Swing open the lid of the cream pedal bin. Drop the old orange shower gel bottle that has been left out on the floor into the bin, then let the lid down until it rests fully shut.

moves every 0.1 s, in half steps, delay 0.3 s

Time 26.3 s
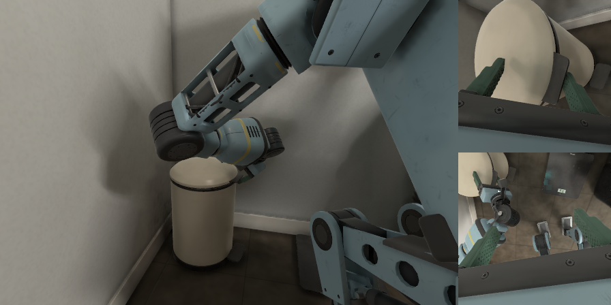C520 R556498438500600500598500519110e630464444 L504589447452568555565570471085e475533367

L500508500
L500508500
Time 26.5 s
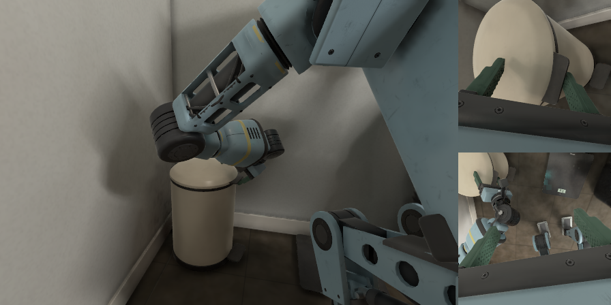C520 R556498438500600500598500519110e630464444 L504590447452568555565570471085e475533367

L502506498
L502506498
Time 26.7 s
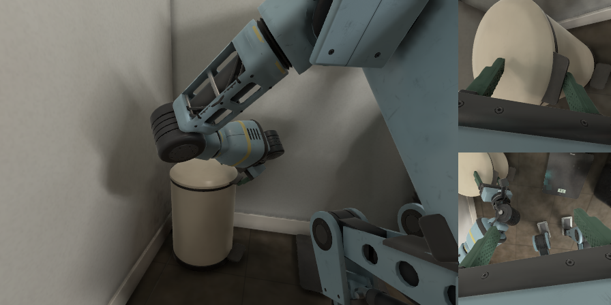C520 R556498437500600500598500519110e630464444 L504591447451567555565571471084e475534367

L500506500
L500504500
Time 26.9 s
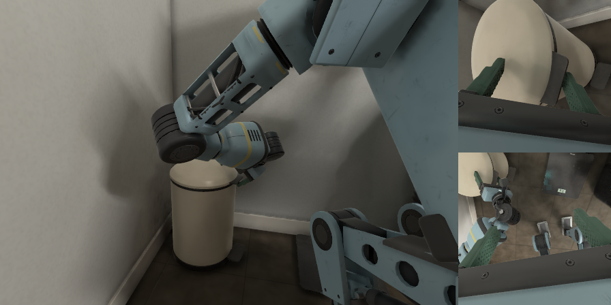C520 R556498438500600500598500519110e630464444 L504591447451567555565571471084e476534367

L500502500
hold
